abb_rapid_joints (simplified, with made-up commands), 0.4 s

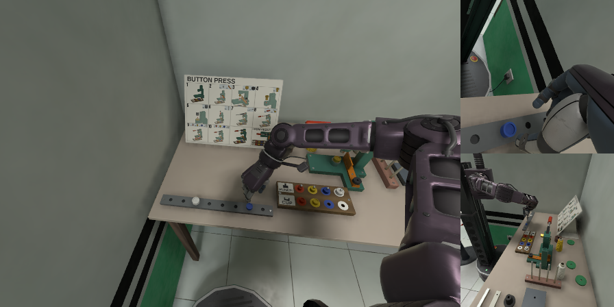R joints 91 49 -114 103 126 -58 -85, 395 -125 100, 0 0 -100, -50 86 0, 22, tips 13 15 105, 13 63 106, 5 37 62, -8 34 55, -18 33 50. Torso joints 681. Base. Camera 129 -13 600, 66 -9 -75, -14 -99 0
MoveAbsJ [90.6,49.3,-113.9,102.8,125.6,-57.6,-85.4], v10, fine, tool0;
g_MoveTo 21.9;
Set_thumb [12.8,15.4,104.7];
Set_index [13.1,63.3,105.7];
Set_middle [4.8,36.6,62.4];
Set_ring [-8.1,34.2,55.2];
Set_little [-18.3,32.5,49.9];
Set_torso [680.5];
Set_base [0.0,0.0,0.0];

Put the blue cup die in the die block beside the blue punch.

MoveAbsJ [88.2,46.2,-115.5,100.7,125.3,-54.1,-86.3], v80, fine, tool0;
g_MoveTo 22.3;
Set_thumb [12.8,15.5,104.7];
Set_index [13.0,63.8,105.7];
Set_middle [4.7,36.6,62.6];
Set_ring [-8.1,34.3,54.6];
Set_little [-18.1,32.5,50.0];
